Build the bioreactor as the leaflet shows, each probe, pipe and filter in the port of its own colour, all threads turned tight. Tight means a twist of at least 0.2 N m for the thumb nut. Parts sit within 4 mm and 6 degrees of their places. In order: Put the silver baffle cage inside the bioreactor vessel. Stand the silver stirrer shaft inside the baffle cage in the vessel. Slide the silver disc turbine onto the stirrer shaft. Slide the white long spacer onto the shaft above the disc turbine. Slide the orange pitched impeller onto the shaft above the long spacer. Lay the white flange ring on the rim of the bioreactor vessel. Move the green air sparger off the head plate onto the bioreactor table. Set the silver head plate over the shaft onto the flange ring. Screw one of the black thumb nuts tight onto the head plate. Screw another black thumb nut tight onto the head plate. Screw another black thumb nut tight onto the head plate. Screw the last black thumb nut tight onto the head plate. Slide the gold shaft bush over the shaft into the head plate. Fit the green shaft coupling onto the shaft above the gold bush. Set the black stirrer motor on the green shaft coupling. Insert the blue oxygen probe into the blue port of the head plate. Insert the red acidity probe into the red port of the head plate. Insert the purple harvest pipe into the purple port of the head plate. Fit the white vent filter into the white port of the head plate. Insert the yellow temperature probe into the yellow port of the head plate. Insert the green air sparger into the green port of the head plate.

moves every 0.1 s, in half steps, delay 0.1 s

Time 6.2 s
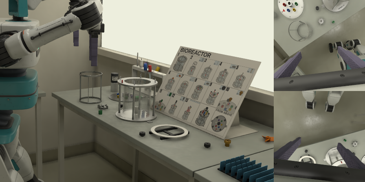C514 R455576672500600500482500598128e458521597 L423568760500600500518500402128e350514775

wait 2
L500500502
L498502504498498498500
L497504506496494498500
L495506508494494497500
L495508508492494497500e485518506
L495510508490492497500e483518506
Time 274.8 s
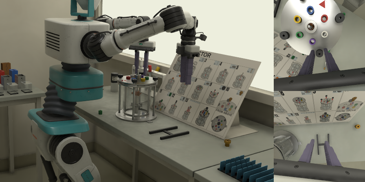C514 R558598688500600500540500408035e534522618 L508603753500600500402500521033e453546803

L500500500500388500500
L500500500500388500500e498486500
L500500500500388500500
L500500500500390500500
L500500500500390502500
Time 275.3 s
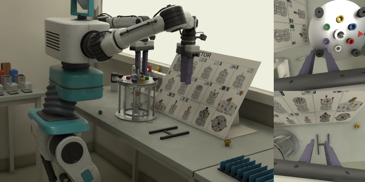C514 R558597688500600500540500408035e534522618 L508603753500600500435500424033e453543804

L500500500500388502500e498488500
L500500500500388500500
L500500500500388500500
L500500500500388500500e496486500
L500500500500390500500
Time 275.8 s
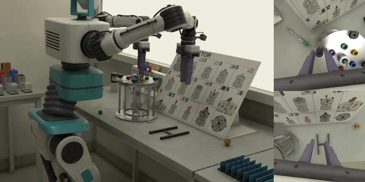C514 R558598688500600500540500408035e534522618 L508603753500600500535500406033e452541803

L500500500500390500500
L500500500500388500500
L500500500500388500500e498486498
L500500500500396500500
L500500500500436500500
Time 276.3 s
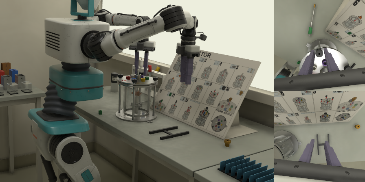C514 R558597688500600500540500408035e534522618 L508603753500600500599500484033e452538803

L500500498500478500500
hold
hold
L500500500500502500467
hold
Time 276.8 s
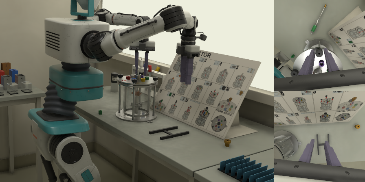C514 R558598688500600500540500408035e534522618 L508603753500600500600500503033e452537803

hold
hold
hold
hold
L500500500500508498500
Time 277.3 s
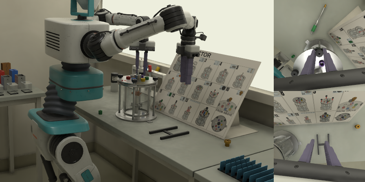C514 R558597688500600500540500408035e534522618 L508603753500600500600500503025e452537803

L500500500498548498500
L500498500498590500500e500506502
L500498500500610500500
L500498500500616500500
L500498500500616500500
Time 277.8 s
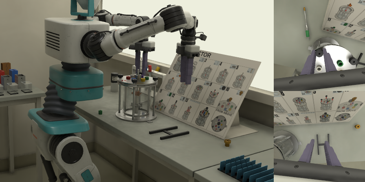C514 R558597688500600500540500408035e534522618 L508603753500600500579500439025e452538803

L502498500500616500500e502508500
L502498500500616500500
L502498500500616500500
L502498500500616500500e502508500
L502498500500616500500
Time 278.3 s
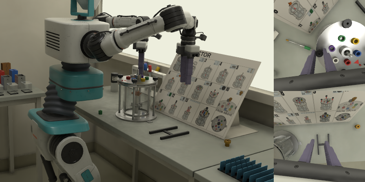C514 R558597688500600500540500408035e534522618 L508604753500600500480500402025e453542803

L502498500500616500500
L500498498500616500500e502504498
L500498498500616500500
L500496498500616500500
L500496498500616500500
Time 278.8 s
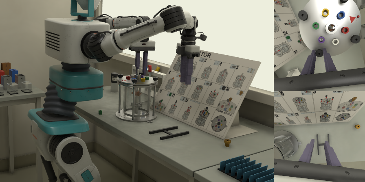C514 R558598689500600500540500408035e534522618 L508604753500600500404500474025e453545803

L500496498500616500500e502506500
L500496498500616500500
L500496498500616500500
L500496498500616500500e500504500
L500496500500618500500
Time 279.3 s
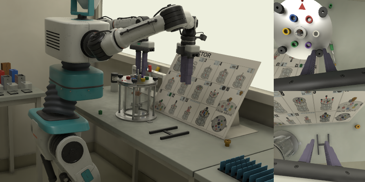C514 R558598689500600500540500408035e534522618 L508604753500600500433500574025e454548804

L500496500500616500500
L500496500500616500500e502500498
L500496500500616500500
L500496500500608500500
L500496500500568500500
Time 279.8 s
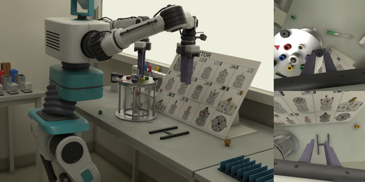C514 R558597688500600500540500408035e534522618 L508604753500600500536500593025e454549804

hold
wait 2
L500496500500500500510
L500496500500500500508
hold
hold
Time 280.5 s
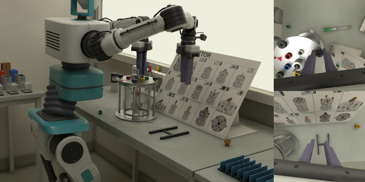C514 R558598688500600500540500408035e534522618 L508604753500600500554500584030e454550803

hold
hold
L498500500500488500500
L498500500500466500500
L500500500500438500500e500488498
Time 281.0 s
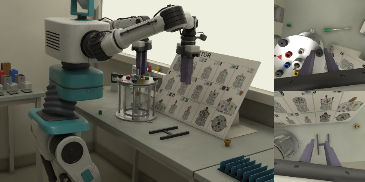C514 R558598688500600500540500408035e534522618 L508603753500600500548500588033e454549803

L500500500500410500500
L500500500500394500500
L500500500500390500500
L500500500500388500500
L500500500500388500500e500492500
